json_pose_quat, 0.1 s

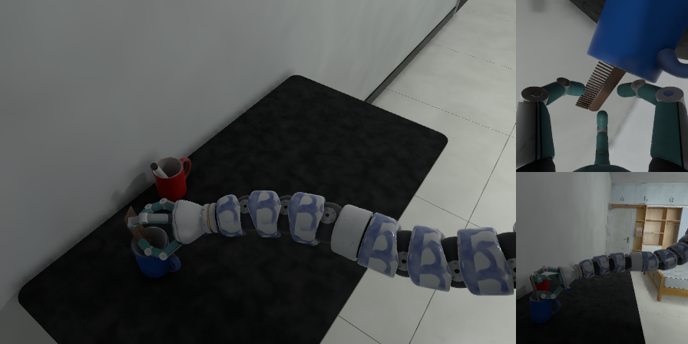R 593 545 144, 31 93 -22, -93 34 12, 50, tips 0 -35 136, 28 16 136, -27 16 136. Camera 49 469 833, 65 -23 -72, -32 -95 1
{"arm": {"position": [0.593, 0.545, 0.144], "rotation": [0.483, -0.418, 0.660, 0.395], "gripper": 0.050, "thumb": [0.000, -0.035, 0.136], "index": [0.028, 0.016, 0.136], "middle": [-0.027, 0.016, 0.136]}}

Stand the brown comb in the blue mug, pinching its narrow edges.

{"arm": {"gripper": 0.058, "thumb": [0.000, -0.036, 0.137], "index": [0.032, 0.018, 0.138], "middle": [-0.032, 0.018, 0.138]}}
